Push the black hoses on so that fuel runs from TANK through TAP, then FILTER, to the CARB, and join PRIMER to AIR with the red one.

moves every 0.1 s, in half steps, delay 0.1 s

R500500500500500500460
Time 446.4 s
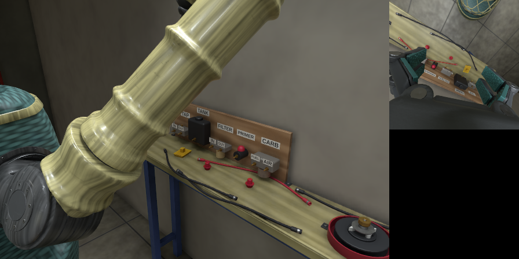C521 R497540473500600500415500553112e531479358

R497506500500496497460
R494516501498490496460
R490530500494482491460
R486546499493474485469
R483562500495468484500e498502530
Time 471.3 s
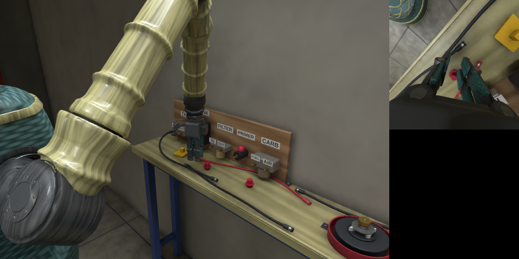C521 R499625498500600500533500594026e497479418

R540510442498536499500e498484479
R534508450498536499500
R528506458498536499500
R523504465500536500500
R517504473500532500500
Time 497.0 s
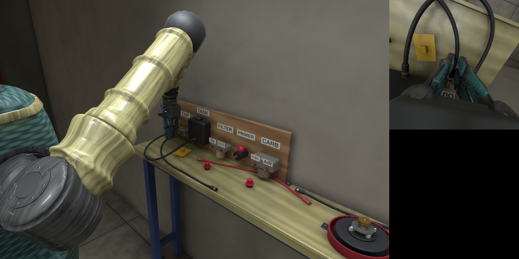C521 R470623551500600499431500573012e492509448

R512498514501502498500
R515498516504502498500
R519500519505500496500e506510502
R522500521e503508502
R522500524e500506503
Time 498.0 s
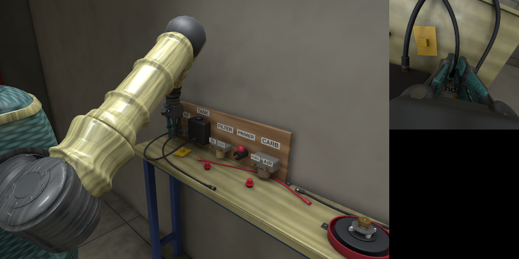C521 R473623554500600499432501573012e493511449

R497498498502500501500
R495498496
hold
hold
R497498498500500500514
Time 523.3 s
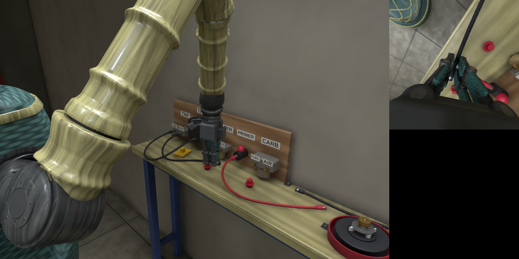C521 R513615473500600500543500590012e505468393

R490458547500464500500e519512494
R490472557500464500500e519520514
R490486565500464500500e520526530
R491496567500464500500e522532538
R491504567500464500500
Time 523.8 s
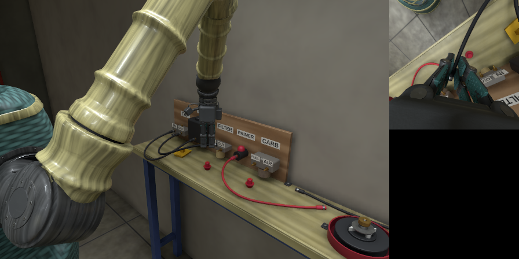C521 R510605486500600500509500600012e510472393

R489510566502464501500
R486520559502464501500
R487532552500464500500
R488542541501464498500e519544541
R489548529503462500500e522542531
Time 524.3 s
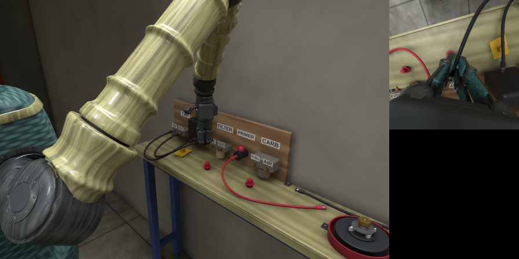C521 R507609503500600499474501597012e514482406

R491546516502464501500e521536523
R490538510502464501500e520532517
R492532507500464500500e521528513
R495526504500466500500e519526509
R496518502502474501500
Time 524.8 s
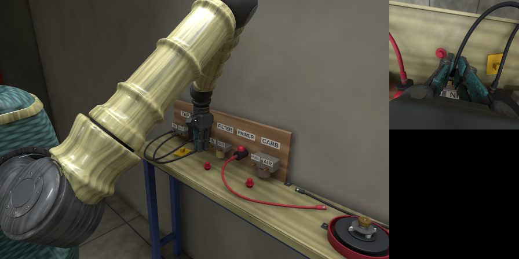C521 R505621508500600500442500582012e519492412

R498512503502484501500
R499504502500492500500
hold
hold
R498500499
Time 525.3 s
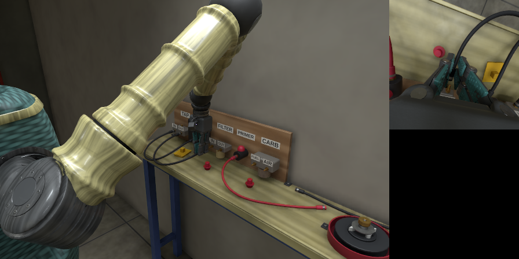C521 R504623509500600500431500573012e522495413

hold
hold
hold
hold
R501500508
R504500515
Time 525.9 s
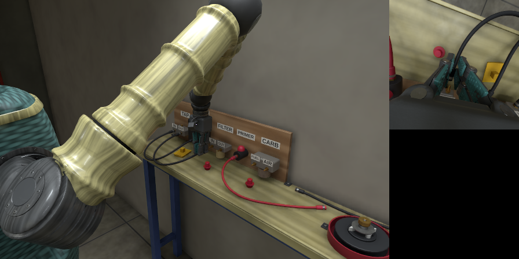C521 R504624509500600500432500573012e521495413

R508500516
R511498515
R512498514
R512500514
R512500514
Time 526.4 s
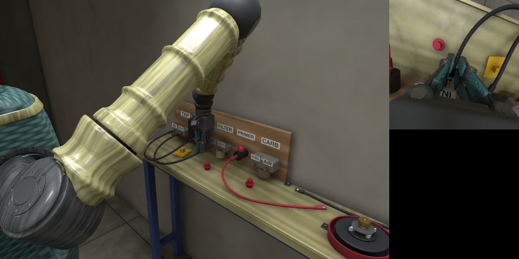C521 R507623513500600500432500573012e522497415

R513500512
R517498515502500497500e505508504
R519498519504500495500
R520498520505500496500
R522498521506500495500
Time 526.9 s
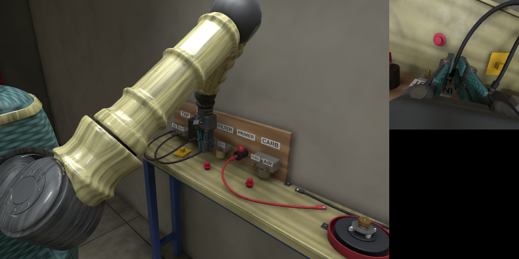C521 R509624515500600499432501573012e523500417

R519498519
hold
R513498512505500496500
R505498506504500498500
R502498501
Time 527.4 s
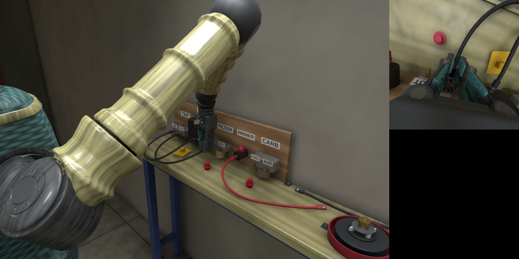C521 R510624515500600499432501573012e523500417

R497498498503498500500
R495498496
R497498498500500500500
hold
hold
R495498496500500500514
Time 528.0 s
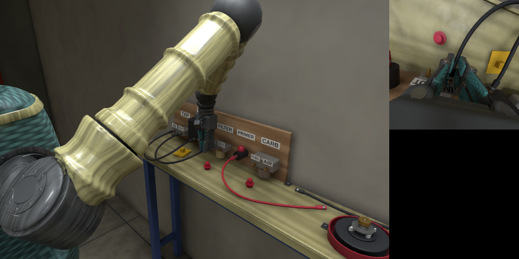C521 R510624515500600500431500573012e523499416

hold
hold
R500498500
R497492498
R490478490
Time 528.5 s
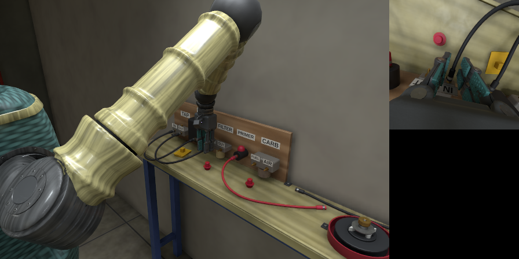C521 R509623515500600500431500573026e522499416

R487466473500502500500e501474471
R492460447500506500500e505464452
R515468429500510500500e513462435
R543482420500514500500e522472429
R566494419497518500500e530482425
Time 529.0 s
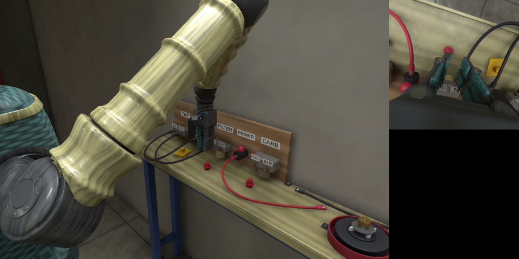C521 R512615500500600501437500578026e525489402

R573500420497522500500e531488426
R575500421500522500500e530490425
R575498421500520500500e527490426
R575500421498520499500e526494427
R577500422498522499500e523496428
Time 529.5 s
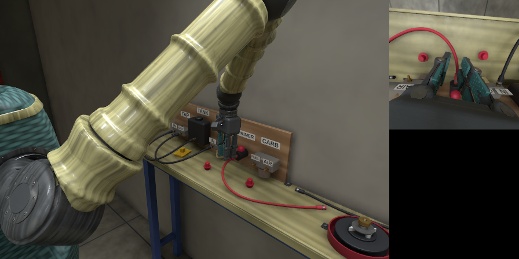C521 R530615480500600501451499587026e531487385

R575500421498522499500e520498428
R575498421498520499500e519498430
R575498424498520499500e516502430
R575500424498520499500e515504432
R579506426498520499500e516508437
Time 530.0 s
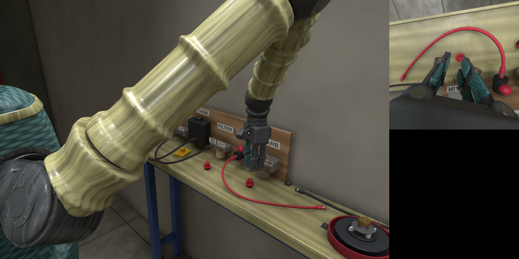C521 R551615459500600501470500595026e538487364

R584510432500520500500e517512446
R587520442498522499500e519520460
R591528450498522499500e523528472
R592534458498520499500e525532483
R590538464498520499500e525532493
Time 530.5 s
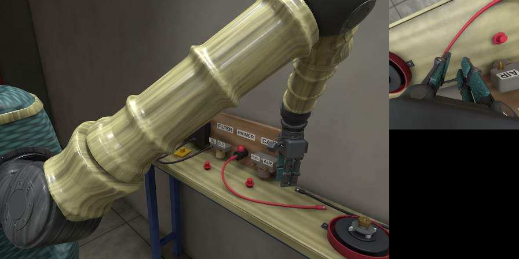C521 R575620442499600501490499599026e543492349

R578536471498520499500e521530498
R566528477500520497500e517524500
R550520482500518497500
R534512488501512498500
R518508493500508500500
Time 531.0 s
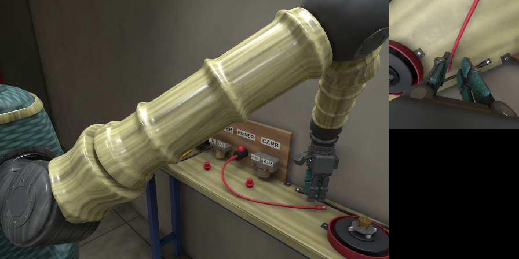C521 R593628435500600500507500600026e549500348

R507502498
hold
hold
hold
hold
hold
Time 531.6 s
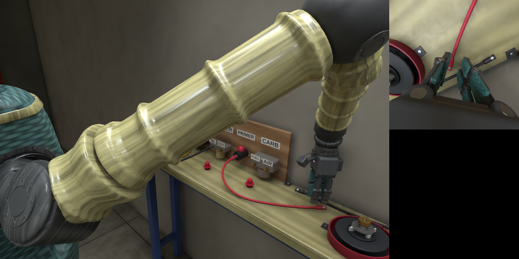C521 R595629434500600500510500600026e550501348

R499498502
R498496503
hold
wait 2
R495508496500496500500
R492518494500492500500
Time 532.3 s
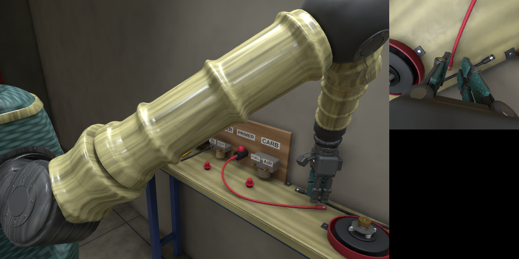C521 R595629435500600500510500600026e550501348

R492530494501492498500
R494538495e509516504
R495534496500498500500e511518505
R497524498e507512508
R497512500e504506505
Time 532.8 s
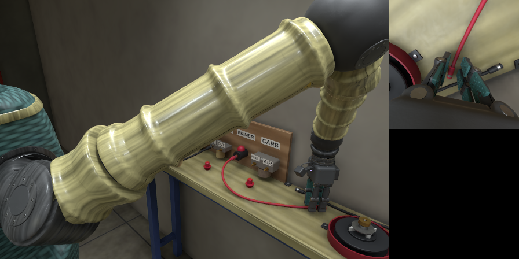C521 R594637433500600500504500600026e552504349

hold
R498508499500500500490
R498508499500500500490
R498508499500500500490
R498508499500500500484
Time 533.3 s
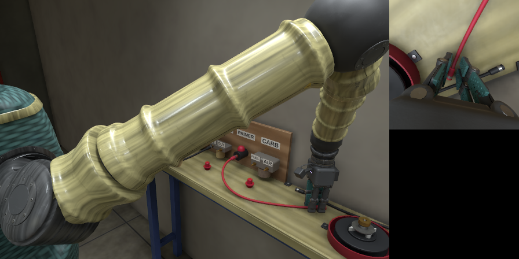C521 R593638433500600500504500600016e552504349

hold
hold
hold
hold
R496492502
R494472505
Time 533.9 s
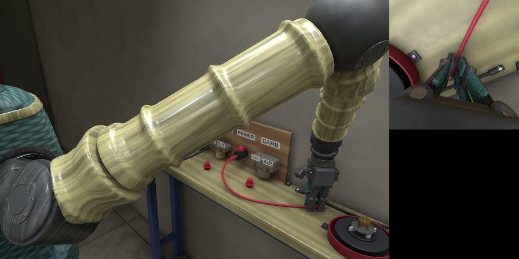C521 R593638433500600500504500600012e552504350

R483440517e483472493
R470418530e475462497
R461408541e469456505
R455408544e467456508
R447414543e466454510
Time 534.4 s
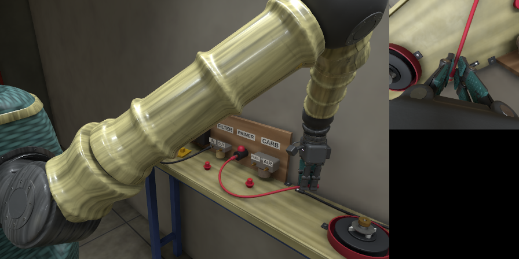C521 R586619440501600500504500600012e546496349

R437426536499498502500e467458508
R431450527499492502500e473468503
R431474517500484500500e480478497
R429492513502474501500e488486496
R428498514500468503500e494494498
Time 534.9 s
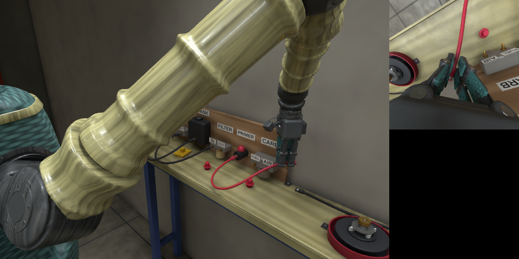C521 R567605448501600500492500600012e537485350

R436510523499466502500e502502511
R446522533500464500500e508510526
R462540532500464500500e516520532
R475552524502466501500
R484552518502466501500
